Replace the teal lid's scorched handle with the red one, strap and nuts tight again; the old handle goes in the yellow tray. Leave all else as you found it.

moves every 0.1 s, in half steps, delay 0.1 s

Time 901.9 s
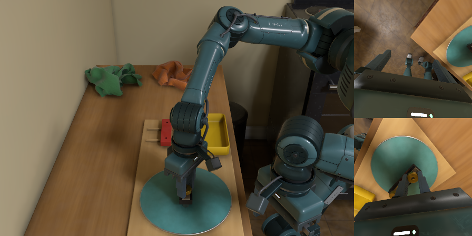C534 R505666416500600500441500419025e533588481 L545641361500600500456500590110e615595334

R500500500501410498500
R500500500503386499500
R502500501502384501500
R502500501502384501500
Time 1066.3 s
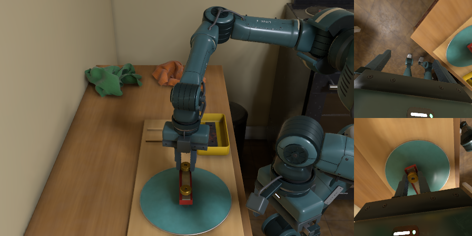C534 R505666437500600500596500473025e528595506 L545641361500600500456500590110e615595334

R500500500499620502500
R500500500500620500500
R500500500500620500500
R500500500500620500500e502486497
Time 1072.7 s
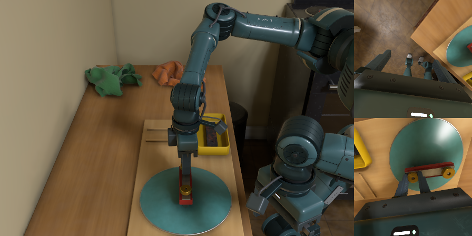C534 R505666437500600500495500400025e529593505 L545641361500600500456500590110e615595334

R500502500500586500500
R500502500500552500500
R500502500500534500500
R500502500500530500500
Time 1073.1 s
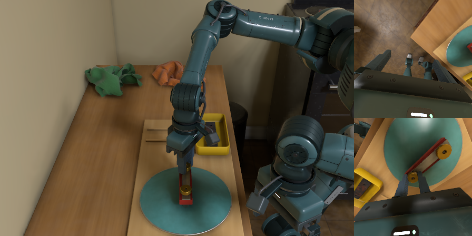C534 R505666437500600500444500417025e529590504 L546641361500600500456500590110e615595334

R500502500500528500500
R500502500500528500500
R500502500500528500500
R500502500500530500500
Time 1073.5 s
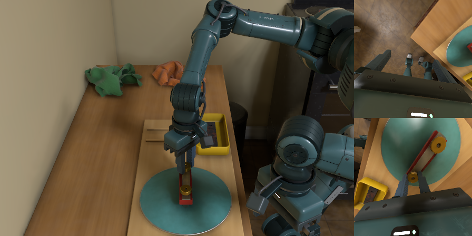C534 R505666437500600500428500430025e529590504 L546641361500600500456500590110e615595334

R500502500500530500500
R500502500499528502500
R500502500499530502500
R500502500500528500500
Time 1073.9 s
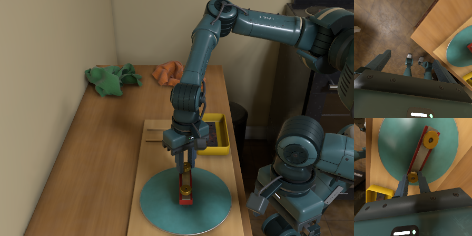C534 R505666437500600500416500446025e529590504 L545641361500600500456500590110e615595334

R500502500500522500500
R500500500500498500500
hold
hold
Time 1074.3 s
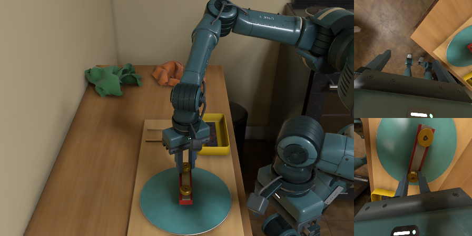C534 R505666437500600500412500453025e529589504 L545641361500600500456500590110e615595334

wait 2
R500502500500506500500
R500502500500512500500
R500502500499512502500
hold
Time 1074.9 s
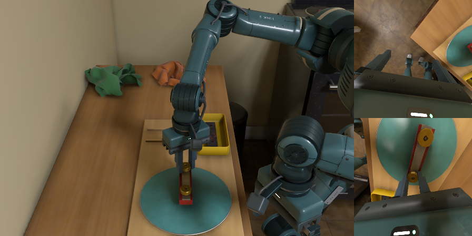C534 R505666437500600500410500455025e529589504 L546641361500600500456500590110e615595334

R500502500500504500500
hold
hold
R500502500500502500513
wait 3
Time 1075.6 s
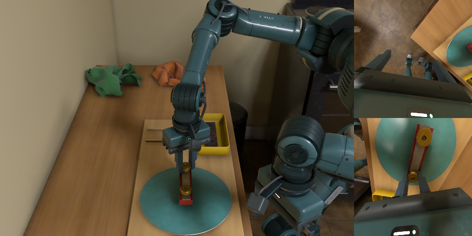C534 R506666437500600500409500457025e529589504 L546641361500600500456500590110e615595334

hold
hold
hold
hold
R500480500
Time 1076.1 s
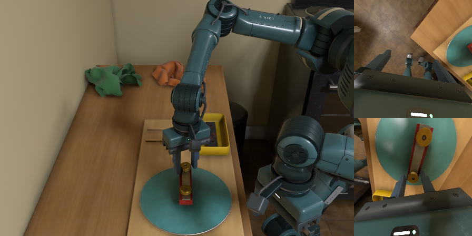C534 R506667437500600500409500458038e529589504 L545641361500600500456500590110e615595334

R500456500
R508430505500498500500
R522420514500490500508
R545428530500456500500
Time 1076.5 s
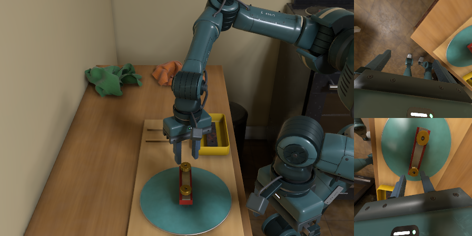C534 R507656437500600500410500457038e530586505 L545641361500600500456500590110e615595334

R565446543501422498514
R578462553501404498500
R583470556501404498505e519490571
R582476554501410498500e520492567
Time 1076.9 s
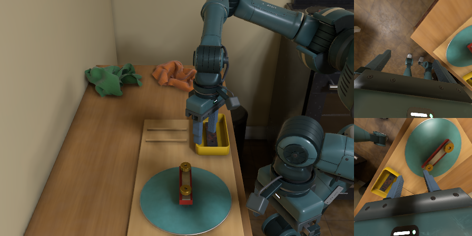C534 R520646447499600500445500417057e533581517 L545641361500600500456500590110e615595334

R574480548501420498500e517500556
R553486536501440498500e513500539
R533492523501464498500
R515496510501484498500
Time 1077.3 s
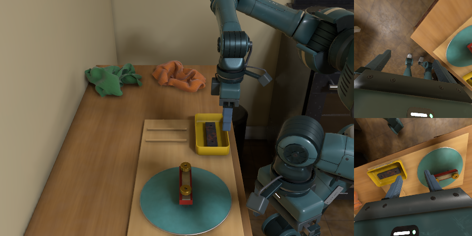C534 R533642455499600500492500400058e537580529 L546641361500600500456500590110e615595334

R505498503500494500503
R500500500
hold
hold
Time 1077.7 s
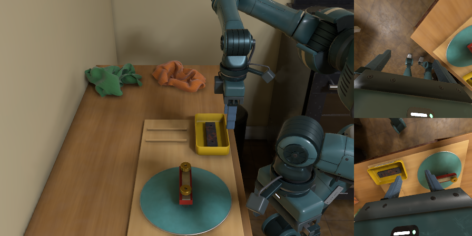C534 R534641456499600500496500400061e537580531 L545641361500600500456500590110e615595334

hold
hold
hold
hold
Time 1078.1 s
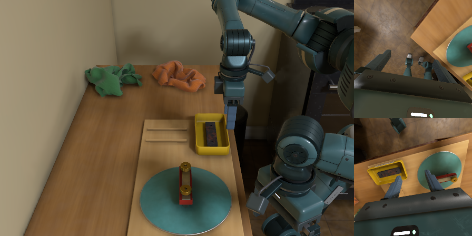C534 R534641456500600500496500400061e537580530 L545641361500600500456500590110e615595334

hold
hold
